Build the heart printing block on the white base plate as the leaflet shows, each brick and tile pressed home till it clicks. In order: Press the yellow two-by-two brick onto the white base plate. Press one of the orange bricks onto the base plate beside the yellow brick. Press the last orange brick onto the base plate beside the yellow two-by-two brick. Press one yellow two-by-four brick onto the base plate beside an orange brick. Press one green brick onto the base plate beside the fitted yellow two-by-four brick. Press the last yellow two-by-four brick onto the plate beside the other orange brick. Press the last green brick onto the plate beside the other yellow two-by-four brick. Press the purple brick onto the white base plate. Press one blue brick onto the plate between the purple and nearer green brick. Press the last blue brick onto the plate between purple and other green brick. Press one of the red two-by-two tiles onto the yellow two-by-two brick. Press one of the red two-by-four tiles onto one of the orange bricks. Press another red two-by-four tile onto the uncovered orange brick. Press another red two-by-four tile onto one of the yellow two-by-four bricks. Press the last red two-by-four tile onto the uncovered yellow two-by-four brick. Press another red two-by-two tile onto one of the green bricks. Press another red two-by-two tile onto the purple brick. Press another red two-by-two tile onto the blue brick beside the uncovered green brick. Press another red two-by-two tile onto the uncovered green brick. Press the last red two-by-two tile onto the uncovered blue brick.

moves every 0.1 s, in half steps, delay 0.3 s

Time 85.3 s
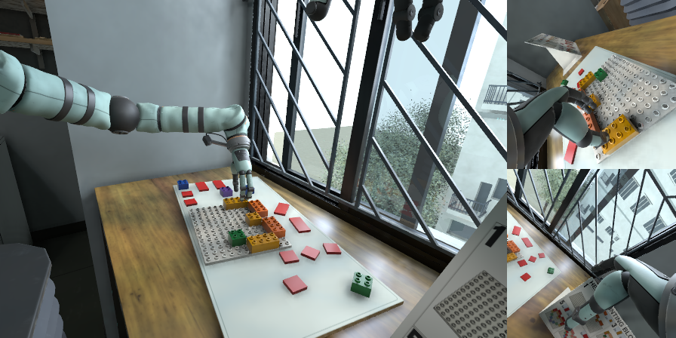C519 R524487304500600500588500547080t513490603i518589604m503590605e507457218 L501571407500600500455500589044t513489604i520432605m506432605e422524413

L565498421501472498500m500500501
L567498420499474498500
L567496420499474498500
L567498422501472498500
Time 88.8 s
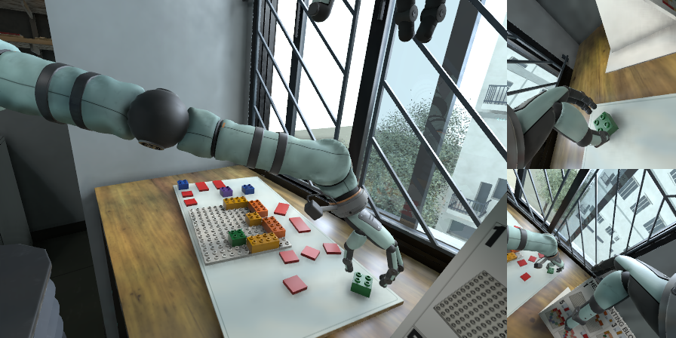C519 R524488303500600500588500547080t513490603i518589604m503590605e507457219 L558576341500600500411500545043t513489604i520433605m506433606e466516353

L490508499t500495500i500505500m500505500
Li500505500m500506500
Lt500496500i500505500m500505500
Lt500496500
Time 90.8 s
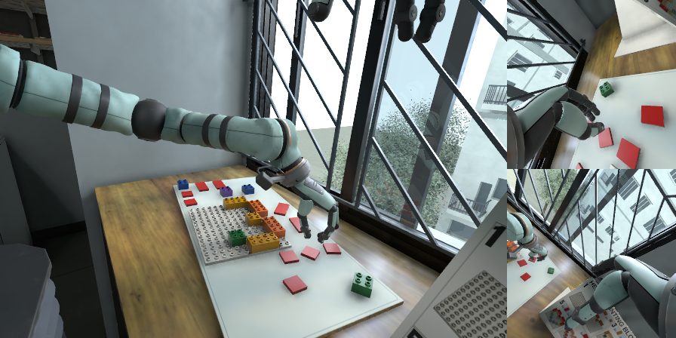C519 R524488303500600500588500547080t513490603i518589604m503590605e507457218 L535568359501600501402501520010t513473604i520450605m506450606e447523394

L478496519t500496500i500505500
Lt500495500
Lm500501500
L507496490502504499500t499505500i500492500m500492500
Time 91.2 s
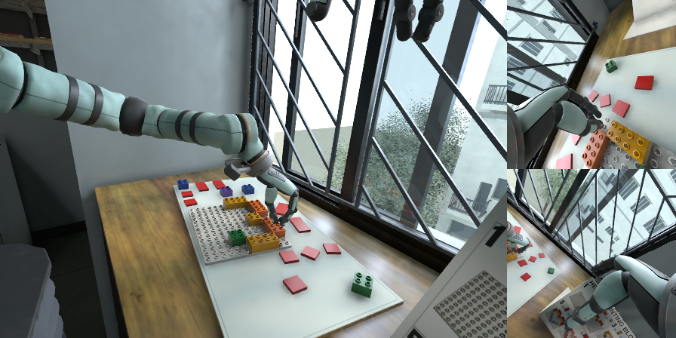C519 R524487304500600500588500547080t513490603i518589604m503590605e507457218 L521568371501600501400501505000t513468604i520455606m506457606e433524407

L524492476502510499500t499511500i501489501m500489500
L545492461505516497500t500516500i501481501m500484500
L563494448509522498500t500518500i500483500m500482500
L575496437511524497500i499487499m500486500
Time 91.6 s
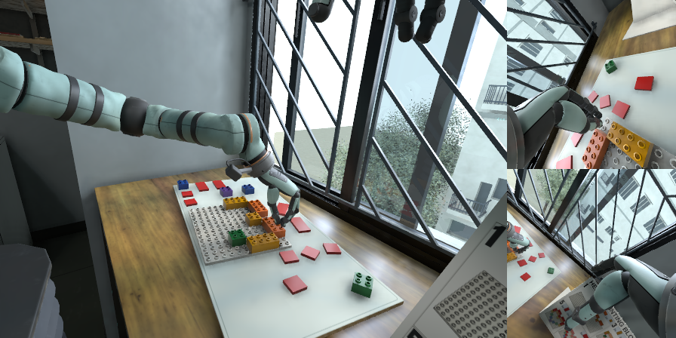C519 R524488304500600500588500547080t513490603i518589604m503590605e507457218 L523568369501600502400501507002t513468605i520454606m506454605e433524407

L580496432511526497500
L577496435509526497500
L570496439510526495500
L561502447510522495500
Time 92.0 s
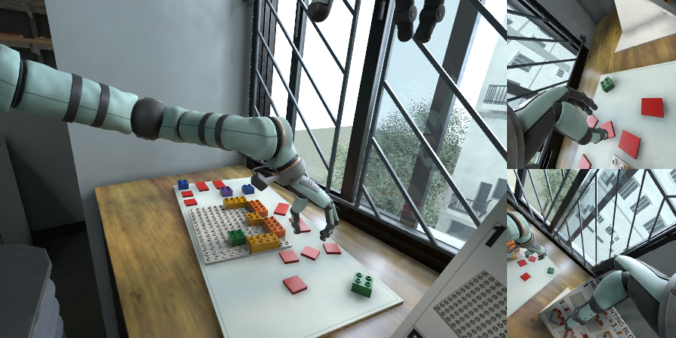C519 R524488303500600500588500547080t513490603i518589604m503590605e507457219 L538568358502600508403500524039t513486605i520435606m506434606e446523396

L550508458507518496500
L531514472505514497500
L512518487503508497500
L501516496
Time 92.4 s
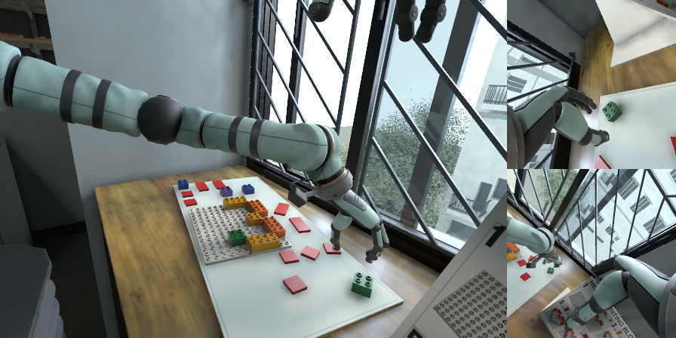C519 R524488303500600500588500547080t513490603i518589604m503590605e507457218 L555569344506599514409499542043t512488605i520433606m506433606e462519372

L498508501
L496500501501500498500
hold
hold
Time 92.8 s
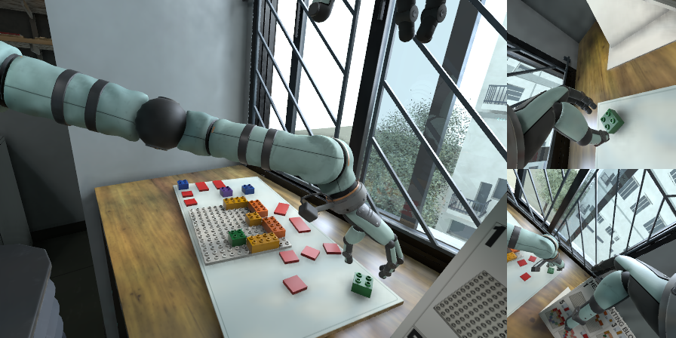C519 R524488303500600500588500547080t513490603i518589604m503590605e507457219 L557573343507599515411500546043t512488605i520433606m506433606e463520366

hold
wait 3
L493496502
L491496503
hold
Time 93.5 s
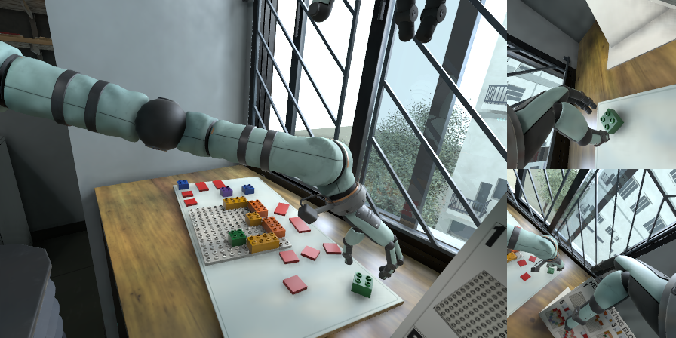C519 R524488303500600500588500547080t513490603i518589604m503590605e507457218 L557573342508598515411500546043t512488605i520433606m506433606e463520366

hold
hold
L496500493500502500500
L494506486
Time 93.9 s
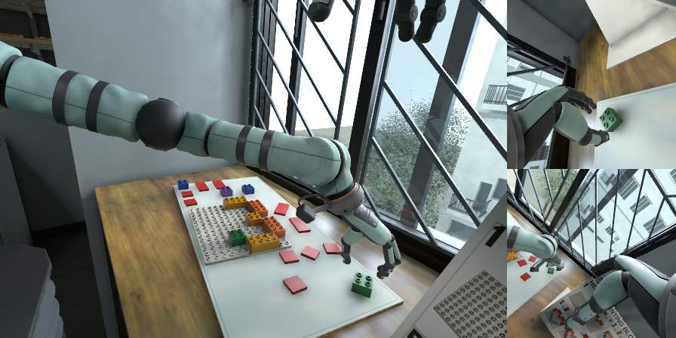C519 R524488303500600500588500547080t513490603i518589604m503590605e507457218 L556573343508598515411500546043t512488605i520433606m506433606e463521368

L495512490500502500500
L496518499t500496500i500503500m500503500
L498526506t500494500i500505500m500506500
L498528506t500494500i500505500
